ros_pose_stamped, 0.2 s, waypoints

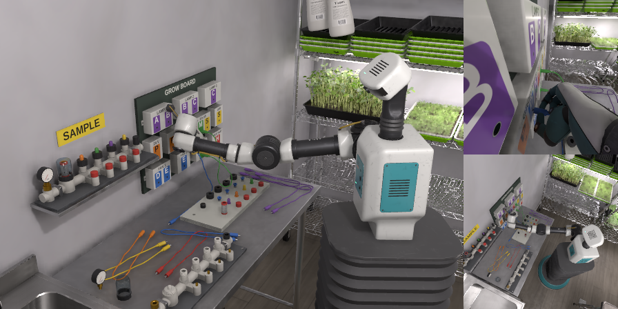R 654 -492 217, 44 -37 -82, -62 -78 1, 0, tips 16 35 106, 19 56 108, 6 45 63, -11 44 56, -23 42 51. Base. Camera 427 1309 975, 2 -92 -40, -100 -2 0
pose: {position: {x: 0.6542, y: -0.4923, z: 0.2168}, orientation: {x: 0.901, y: -0.312, z: 0.283, w: 0.105}}
gripper: {position: 0.0005}
thumb: {thumb_x: 0.0163, thumb_y: 0.0350, thumb_z: 0.1064}
index: {index_x: 0.0186, index_y: 0.0561, index_z: 0.1077}
middle: {middle_x: 0.0063, middle_y: 0.0449, middle_z: 0.0627}
ring: {ring_x: -0.0106, ring_y: 0.0435, ring_z: 0.0560}
little: {little_x: -0.0225, little_y: 0.0424, little_z: 0.0508}
base: {forward: 0.0000, left: 0.0000, turn_left: 0.000}

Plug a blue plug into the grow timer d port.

pose: {position: {x: 0.6623, y: -0.4981, z: 0.2208}, orientation: {x: 0.904, y: -0.301, z: 0.287, w: 0.096}}
gripper: {position: 0.0000}
thumb: {thumb_x: 0.0208, thumb_y: 0.0589, thumb_z: 0.0896}
index: {index_x: 0.0236, index_y: 0.0340, index_z: 0.0906}
middle: {middle_x: 0.0063, middle_y: 0.0449, middle_z: 0.0628}
ring: {ring_x: -0.0100, ring_y: 0.0429, ring_z: 0.0555}
little: {little_x: -0.0212, little_y: 0.0415, little_z: 0.0505}
base: {forward: -0.0004, left: 0.0003, turn_left: 0.000}
